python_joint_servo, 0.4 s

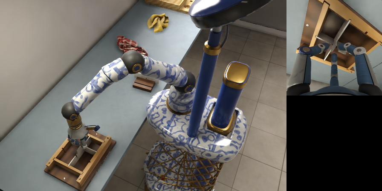R joints -48 44 7 79 -6 57 -34, 398 434 100, 0 -1 -100, 0 100 -1, 28, tips 0 -25 146, 18 11 146, -18 11 146. Torso joints 582. Base. Camera -184 900 1232, 30 -58 -76, -89 -46 -1
arm.servo_j([-0.835, 0.776, 0.121, 1.376, -0.105, 1.004, -0.589])
arm.gripper.move(0.028)
arm.move_thumb(0.000, -0.025, 0.146)
arm.move_index(0.018, 0.011, 0.146)
arm.move_middle(-0.018, 0.011, 0.146)
torso.move(0.582)
base.move(0.000, 0.000, 0.000)

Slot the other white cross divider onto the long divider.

arm.servo_j([-0.777, 0.572, 0.065, 1.657, -0.047, 0.923, -0.423])
arm.gripper.move(0.045)
arm.move_thumb(0.000, -0.031, 0.147)
arm.move_index(0.026, 0.016, 0.146)
arm.move_middle(-0.027, 0.016, 0.146)
